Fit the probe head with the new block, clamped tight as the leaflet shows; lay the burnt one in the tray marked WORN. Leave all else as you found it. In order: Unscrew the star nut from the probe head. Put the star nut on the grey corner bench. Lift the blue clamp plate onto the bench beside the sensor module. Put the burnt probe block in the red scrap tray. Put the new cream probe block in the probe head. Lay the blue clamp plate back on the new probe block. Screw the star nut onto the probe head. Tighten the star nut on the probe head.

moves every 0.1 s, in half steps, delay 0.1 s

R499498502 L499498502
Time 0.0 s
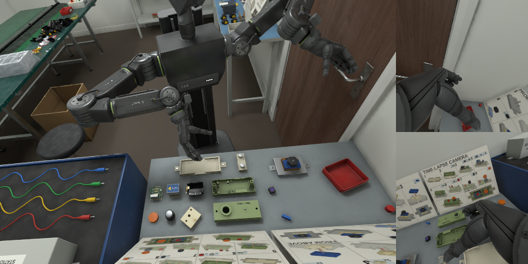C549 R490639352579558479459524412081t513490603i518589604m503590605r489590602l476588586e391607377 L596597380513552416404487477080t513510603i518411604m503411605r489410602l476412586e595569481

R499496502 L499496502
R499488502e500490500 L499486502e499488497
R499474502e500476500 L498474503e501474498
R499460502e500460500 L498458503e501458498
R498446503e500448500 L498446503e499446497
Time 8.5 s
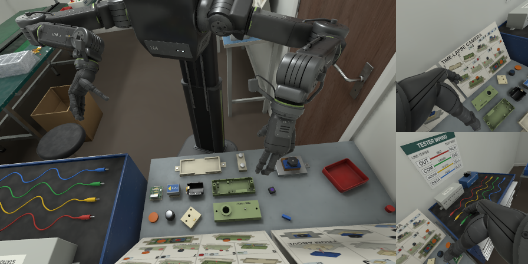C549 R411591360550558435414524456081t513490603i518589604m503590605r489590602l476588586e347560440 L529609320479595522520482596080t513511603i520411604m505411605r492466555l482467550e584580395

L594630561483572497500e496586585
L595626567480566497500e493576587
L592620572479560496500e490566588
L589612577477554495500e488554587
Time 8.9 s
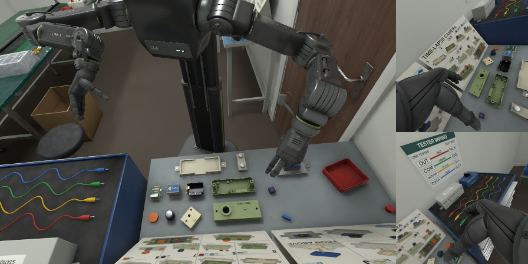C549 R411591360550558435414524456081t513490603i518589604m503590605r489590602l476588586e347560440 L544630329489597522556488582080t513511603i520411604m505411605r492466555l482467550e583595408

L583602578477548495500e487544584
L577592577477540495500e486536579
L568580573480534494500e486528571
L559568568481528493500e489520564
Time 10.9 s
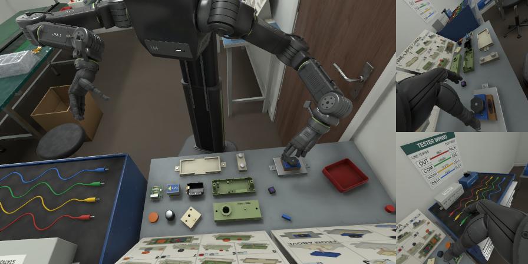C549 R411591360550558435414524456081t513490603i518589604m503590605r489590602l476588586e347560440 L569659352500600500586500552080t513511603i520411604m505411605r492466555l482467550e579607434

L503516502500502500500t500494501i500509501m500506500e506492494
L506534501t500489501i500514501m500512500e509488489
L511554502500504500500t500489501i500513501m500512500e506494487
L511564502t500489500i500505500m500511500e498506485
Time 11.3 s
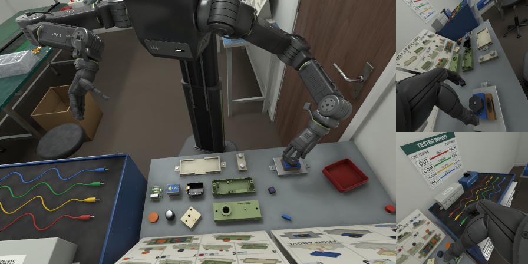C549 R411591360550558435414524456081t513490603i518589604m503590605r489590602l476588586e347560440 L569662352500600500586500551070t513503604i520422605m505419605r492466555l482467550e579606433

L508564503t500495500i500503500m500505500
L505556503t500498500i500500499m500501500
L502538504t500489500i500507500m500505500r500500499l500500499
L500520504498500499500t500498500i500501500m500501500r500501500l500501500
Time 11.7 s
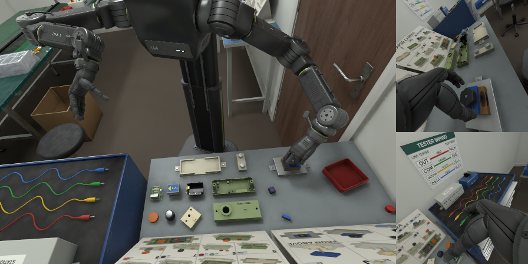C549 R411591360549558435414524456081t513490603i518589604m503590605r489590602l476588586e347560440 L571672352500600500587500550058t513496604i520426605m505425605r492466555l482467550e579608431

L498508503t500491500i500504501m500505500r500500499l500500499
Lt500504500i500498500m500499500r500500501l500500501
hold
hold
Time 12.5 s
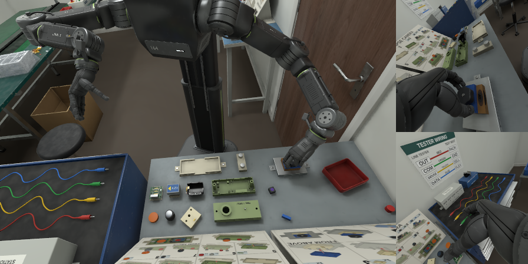C549 R411591360550558435414524456081t513490603i518589604m503590605r489590602l476588586e347560440 L570673352500600500587500550038t513486605i520435606m505435605r492466556l482467550e578609430

Li500506500m500502500
Lt500494498i500503499m500504498r500500499l501500499
Lt502479494i499509497m500510496r500500498l501500498
Lt503467487i498516495m499517493r500500497
L501498503500492500500t503465486i498518495m499518493l500500498
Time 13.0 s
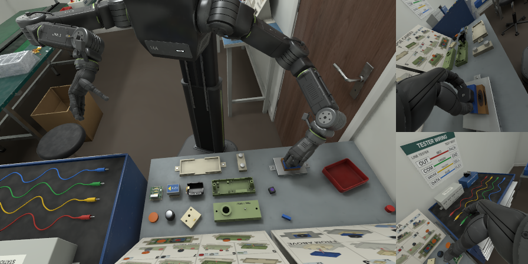C549 R411591360550558435414524456081t513490603i518589604m503590605r489590602l476588586e347560440 L570673352500600500587500550032t513483605i520439605m505438605r492466555l482467550e578609430

L501498503500478500500t503465485i498520494m499520492r500500498l500500498
L499498502500460500500t502473491i498516496m500516495r500500498
L499498502500444500500t502476492i498515496m500515495r500500498l501500498
L499498502498432499500r500500498
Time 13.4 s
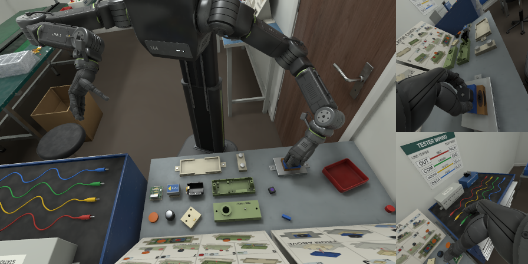C549 R411591360550558435414524456081t513490603i518589604m503590605r489590602l476588586e347560440 L570674352500600500582500557030t513481604i521439605m504439605r492467552l482467547e577609432

L502498501498422499500t502475492m500515495r500500498l500500498
L501498503498410499500t502473491r500500498l500500498
L501498503500398500500t503469489i497517496m500517494r500500498
L501498503497386501500t503466487i497518495m500519493r500499498l500499498e429556557
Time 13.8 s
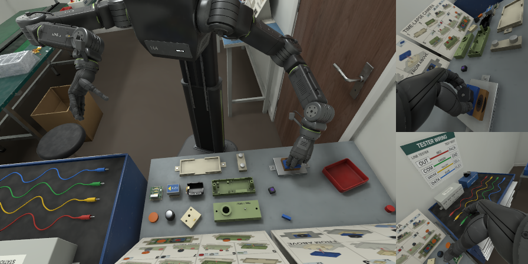C549 R411591360550558435414524456081t513490603i518589604m503590605r489590602l476588586e347560440 L570674352500600500554499584030t513482604i521440605m505439605r492467550l482467545e575611441

L502498501497380501500t504465486i497520494m500520492
L502498501497376501500
L501498503498374499500r500499499l500499499
L502498504498394499500e387578488
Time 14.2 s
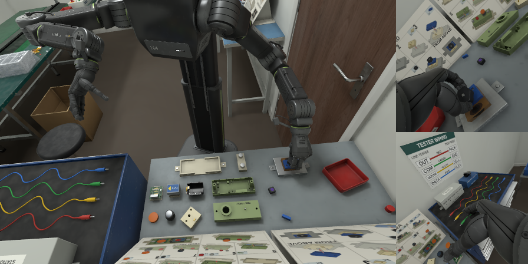C549 R411591360549558435414524456081t513490603i518589604m503590605r489590602l476588586e347560440 L570673352499600500488500599030t513482604i521440605m507439605r492466548l482466543e557625449

L502498504498428499500
hold
Lt503472490i498515495m498516494r499499499
Lt503471490
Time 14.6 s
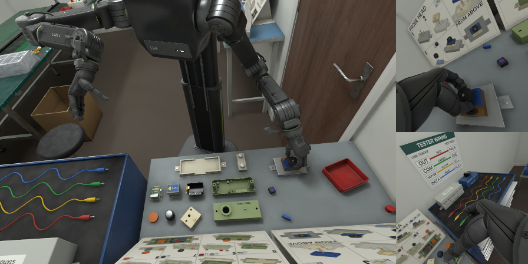C549 R410591360550558435414524456081t513490603i518589604m503590605r489590602l476588586e347560440 L570673352500600499452501588030t513482604i521440605m507439605r492465547l482465543e548631447

Lt503468488i497517495m498518494
Lt503465485i497519494m499519492r500499500
L501498503500500500500
hold
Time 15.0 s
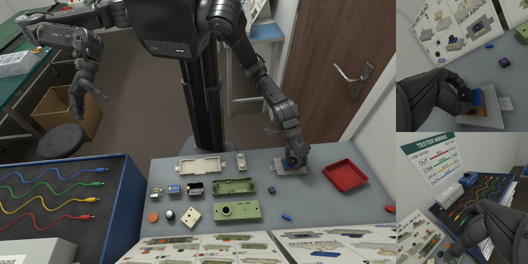C549 R411591360550558435414524456081t513490603i518589604m503590605r489590602l476588586e347560440 L570673352500600499450501586030t514482604i521440605m506439605r491464547l482465543e547631447

hold
hold
L501498503500500500500
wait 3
Lt502474491i497514496m499514495
Lt500492499i499504499m500504499
Lt500501500i500499500m500499500
Lt500501500i500499500m500499500
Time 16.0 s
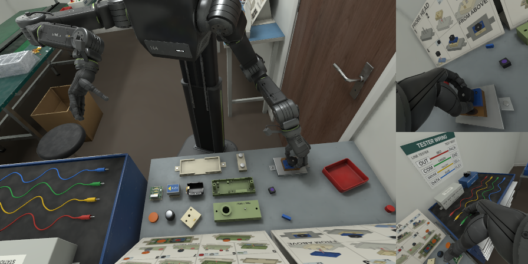C549 R411591360550558435414524456081t513490603i518589604m503590605r489590602l476588586e347560440 L570673352500600499449501586032t514483604i521439605m506438606r492464547l482465543e547632447

Lt500501500i500498500m500498500
Lt500502500i500498500m500498500
Lt500507500i500494500m500494500r500500501l500500501
Lt499510500i499490500m499491500r500501504l500501503
Lt499507500i499493500m499494500r500503504l500502505
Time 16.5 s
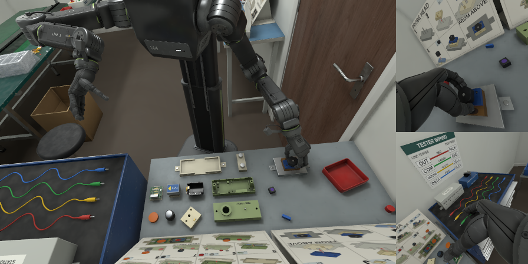C549 R411591360550558435414524456081t513490603i518589604m503590605r489590602l476588586e347560440 L570673352500600499449501586038t514486605i522436605m507435606r492464547l482465543e547632447

Lt499503500i499497500r500502505l500501503
L498500503r500500503
L495502508500502500500i499501500r500500503l501500501e506494509
L496502518501504498500t500499500e514486518
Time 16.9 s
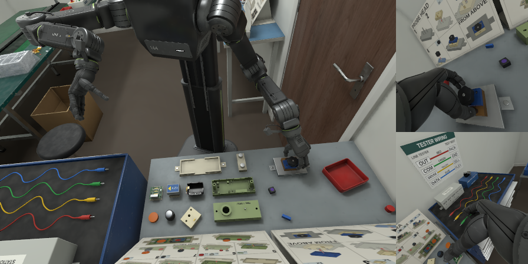C549 R411591360550558435414524456081t513490603i518589604m503590605r489590602l476588586e347560440 L570673352500600499449501586051t513493605i521429605m506429606r492466552l481467547e547632447

L510502530501516498500r500500502
L525500539500524500500r500500502l500500501
L525500554500524500500m500501500l500500501
L513500562500518500500l500500501
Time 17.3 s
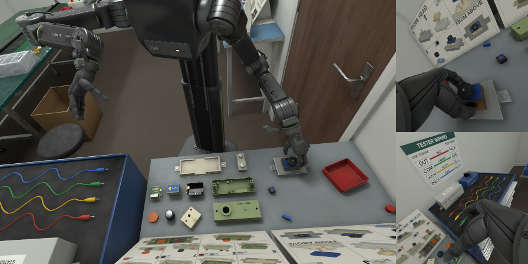C549 R410591360550558435414524456081t513490603i518589604m503590605r489590602l476588586e347560440 L571674355501600499455501589052t513492605i521426605m506429606r492466555l482467548e551628451

L484500563502512501500i499507500l500500501e508466559
L457500553i500511501l500500501e494476551
L433498531i501514501l500500501e497484531
L421498502i504514501e503494507
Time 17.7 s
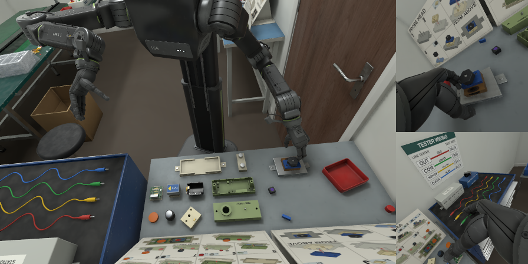C549 R412591360549558435414524456081t513490603i518589604m503590605r489590602l476588586e347560440 L572674364501600500461501592054t513492605i516422605m505430606r492466556l482467549e553622460

L430500465i504506500e511510471
L455502439i502499500m501497500e515520446
L493502427i500495500m502492500e524518435
L528502433i500494500m502486501e532508437
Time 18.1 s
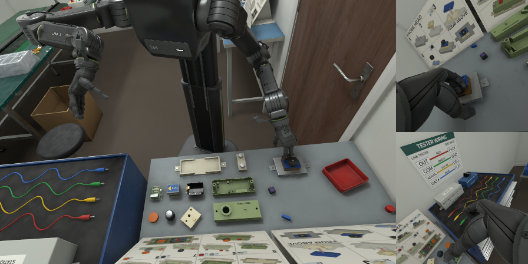C549 R410591361550558435414524456081t513490603i518589604m503590605r489590602l476588586e347560440 L561673363501600500462501593041t513492605i520436605m504440604r492466556l482467550e553623459

L556504455m500482502e536494457
L568502481m500485501e534484479
L569502510500498500500m497490500e530476505
L558498532m498498500e521474523
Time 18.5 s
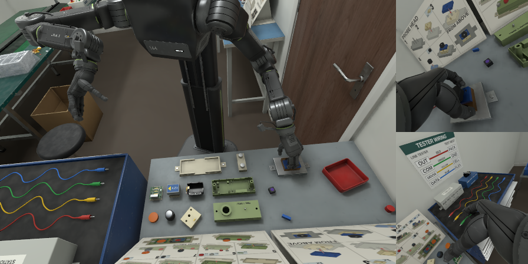C549 R410591359550558435414525456081t513490603i518589604m503590605r489590602l476588586e347560440 L566674354500600500463500593052t513492605i520430605m508424605r492466556l482467550e558623451

L535498550m499505500
L512498560m500507500
L482498562i498508500m500507500
L457498553i499513500
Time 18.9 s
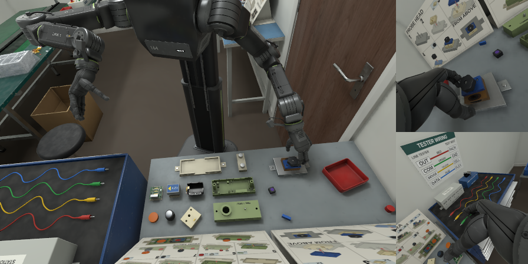C549 R411591360550558435414524456081t513490603i518589604m503590605r489590602l476588586e347560440 L573674359500600500463500593056t513492605i520420605m506426605r492466556l482467550e560619456

L433498531i501516501
L420498504i503515501
L430500465i503506500
L454502438i502499500
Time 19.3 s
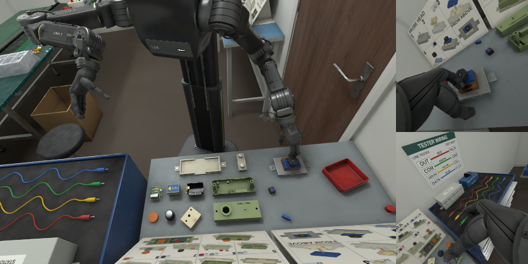C549 R411591361549558435414524456081t513490603i518589604m503590605r489590602l476588586e347560440 L566674366501600499461501592046t513492605i518434605m504432605r492466556l482467550e554620462

L492502426i501495500m502492501
L528504433i501494500m502486502
L556504455m500482502
L568502481i500498500m500485501
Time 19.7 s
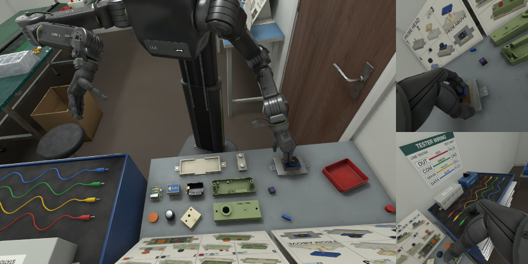C549 R409591360550558435414525456081t513490603i518589604m503590605r489590602l476588586e347560440 L561673357501600499463501593045t513492605i520432605m507437604r492466556l482467550e554625454

L569500510m497490500
L555498532m498497500
L535498550m499505500
L512498560m499507500
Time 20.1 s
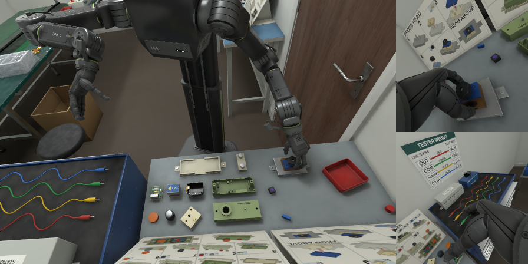C549 R411591360549558435414524456081t513490603i518589604m503590605r489590602l476588586e347560440 L571674355500600500463500593056t513492605i521425605m506421605r492466556l482467550e559622452

L483498560i499508501m500507500
L457498553i500512501
L433498531i501515501e471504531
L420498504i504516501m500501500e475514506
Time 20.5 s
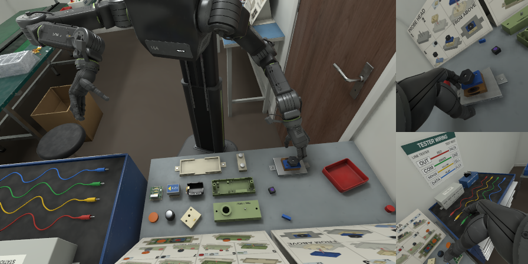C549 R411591360549558436414524456081t513490603i518589604m503590605r489590602l476588586e347560440 L572674363501600500462501592055t513492605i516420604m505429605r492466556l482467550e557620460

L427500466i505508500e489526472
L451502439i502500500
L490502425i501495500m502492501
L526504432i500494500m502485502
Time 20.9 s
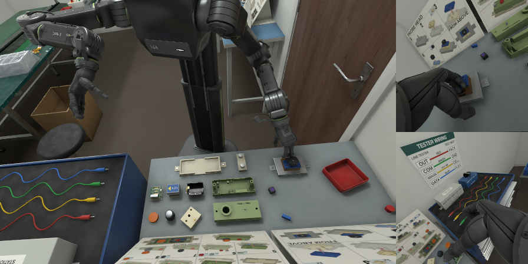C549 R410591361550558435414524456081t513490603i518589604m503590605r489590602l476588586e347560440 L561673363501600499462501592041t513492605i520436605m504441604r492466556l482467550e553623459

L556504452i500495500m501481502
L569502480m500485501
L569500510m499491500
L555496532m498497500
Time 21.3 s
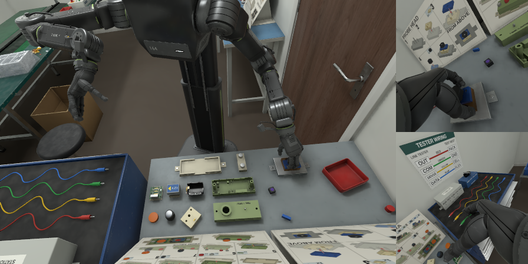C549 R410591359550558436414525456081t513490603i518589604m503590605r489590602l476588586e347560440 L566674353501600500463500593052t513492605i520430605m507424605r492466556l482467550e558624451

L535496550m498505500
L511498561i498504500m499507500
L483498560i498508500
L457498553i499512501
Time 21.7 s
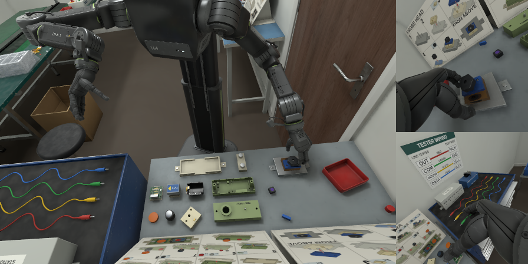C549 R411591360550558435414524456081t513490603i518589604m503590605r489590602l476588586e347560440 L573674359500600500463500593056t513492605i520420605m505426606r492466556l482467550e560620456

L432498530i501515501m500502500
L420500504i504515501m500501500
L427500466i505508500
L451500439i502501500
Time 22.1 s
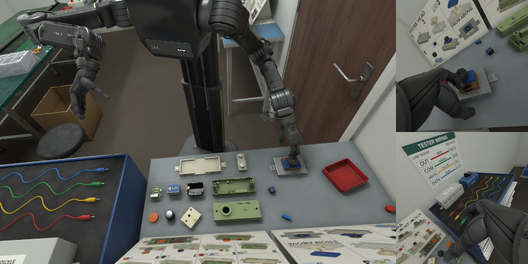C549 R411591361550558435414524456081t513490603i518589604m503590605r489590602l476588586e347560440 L565673366501600499461501592045t513492605i519435605m503433605r492466556l482467550e553622461

L490502425i501495500m502492501
L527504430i500494500m502485502
L556504452i500494500m501481502
L569502480i500497500m500484501
